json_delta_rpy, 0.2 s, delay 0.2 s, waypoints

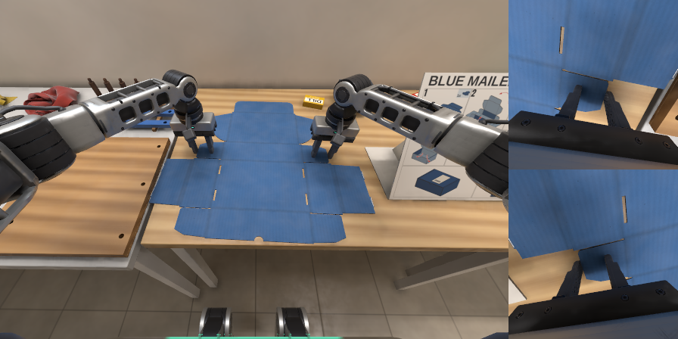R 538 -207 14, 0 6 -100, 5 100 6, 40. L 557 158 14, 0 -6 -100, 6 100 -6, 40. Base. Head 0 52. Camera 114 0 474, 62 0 -79, 0 -100 0

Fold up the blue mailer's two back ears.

{"right": {"position": {"x": -0.5, "y": -10.3, "z": -1.0}, "rotation": {"roll": 0.6, "pitch": 0.0, "yaw": 0.1}}, "left": {"position": {"x": -1.1, "y": -19.6, "z": 0.0}, "rotation": {"roll": -0.7, "pitch": 0.1, "yaw": -0.1}, "grip": 0.36}, "base": {"forward": 0.1, "left": 0.0, "turn_left": -0.1}, "head": {"pan": 0.4, "tilt": -0.6}}
